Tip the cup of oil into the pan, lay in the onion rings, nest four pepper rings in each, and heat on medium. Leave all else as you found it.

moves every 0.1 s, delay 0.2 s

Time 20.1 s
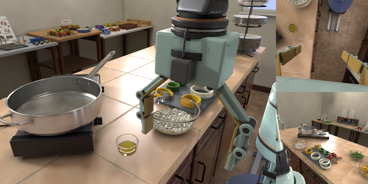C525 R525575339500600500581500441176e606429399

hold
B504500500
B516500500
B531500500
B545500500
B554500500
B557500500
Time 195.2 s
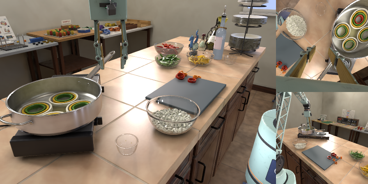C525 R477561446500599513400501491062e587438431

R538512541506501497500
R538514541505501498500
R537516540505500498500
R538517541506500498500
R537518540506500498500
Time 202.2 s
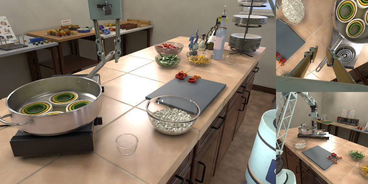C525 R468563468502599513400503491041e580443441

R454500466494500502500
R453506467495500502500
R454511467495500502500
R457520468495500502500
R462530473
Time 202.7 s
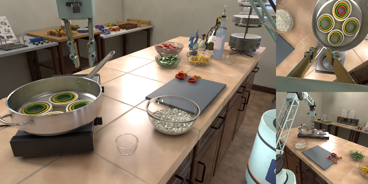C525 R444563450501600505400502492041e561456437

R469539478
R477543483498500502500
R485537491
R492526496
R497514498
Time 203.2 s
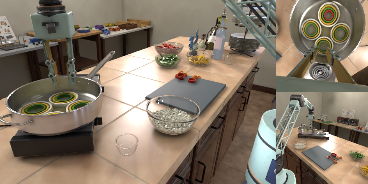C525 R428581438501600501400502492041e543474433

hold
hold
hold
R501492502500500500521
R504481503
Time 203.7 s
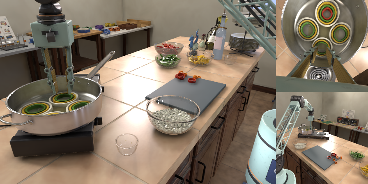C525 R427584437500600500400500492041e542474433

R511467508
R518460513501500500500
R527459520502499500500
R534464525503499499500
R541476530504499499500
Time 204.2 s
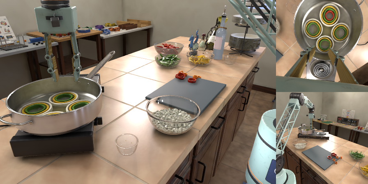C525 R434568442499600501400499491062e551465435

R544486533505499499500
R548496534505500498500
R547501535506500498500
R547506535506499498500
R548507534506499498500
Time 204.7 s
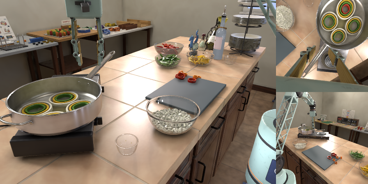C525 R456562459498600508401499490062e571448439

R547509535506499497500
R546510534506499497500
R546511534506499498500
R547511534506500498500
R547510534506500498500
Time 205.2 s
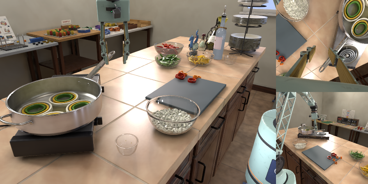C525 R478566474499599516401501488062e585440442

R546511535506499498500
R547511535506499498500
R547511534506499498500
R546511534506500498500
R547511534507500497500
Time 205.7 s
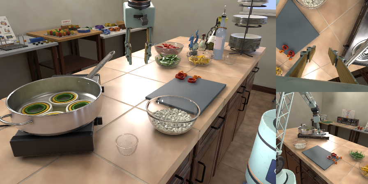C525 R502572492499597524401503486062e601432445

R546512534507500497500
R547513534506499498500
R546514534506499498500
R546515533506500498500
R545517533507500498500
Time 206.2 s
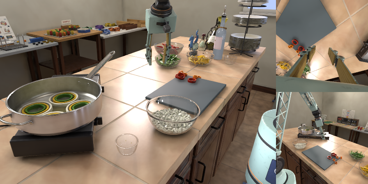C525 R526578509500594533401505485062e614428447

R545518533506500498500
R544521532505500498500
R542525532505500498500
R539527531
R534528528
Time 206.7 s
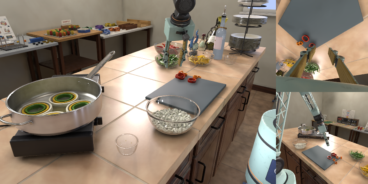C525 R549588526500592540402507484062e621426451

R524525522
R513519515
R504511507
hold
hold
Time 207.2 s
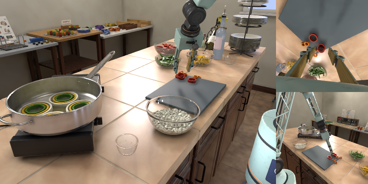C525 R562600537501591542402508484062e619429461

hold
R502505504501499502500
R504510507500499505500
R504515510499499508500
R503516510499498508500
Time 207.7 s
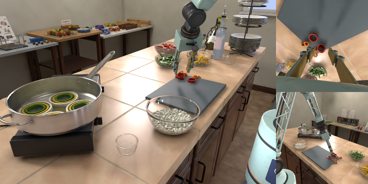C525 R562601538500590543402507484062e618429461

R502515507500498506500
R501512504
R500506502500500501500
hold
hold
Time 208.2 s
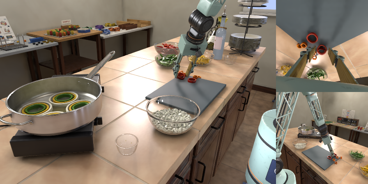C525 R563608542490590542402498482062e618431468

hold
R500500500500500500479
hold
hold
hold
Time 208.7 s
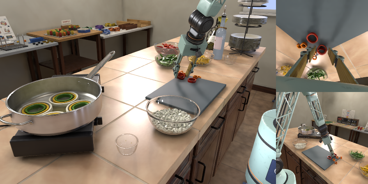C525 R563608542490590542402498482049e618431468

hold
hold
R493497495
R485493489
R474488480500500499500
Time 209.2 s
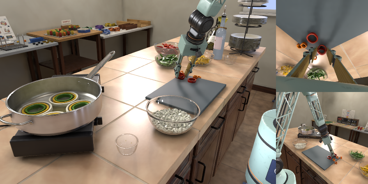C525 R563608542490590542402498482046e618431468

R466485475
R461482470498500500500
R458481468496500500500
R457481467495500500500
R456482467494500500500
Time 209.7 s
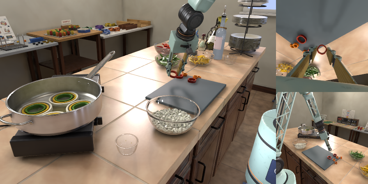C525 R546599528492591541401499483046e615429457

R457481467494500501500
R457481467494500501500
R457481467494500501500
R457482468494500500500
R457482468494500500500
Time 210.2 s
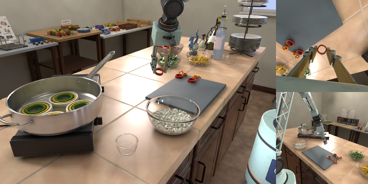C525 R524589511494594534401499485046e610430450

R456481468494500500500
R457480468494501501500
R456480468494501501500
R457481468494501501500
R457481468494500500500
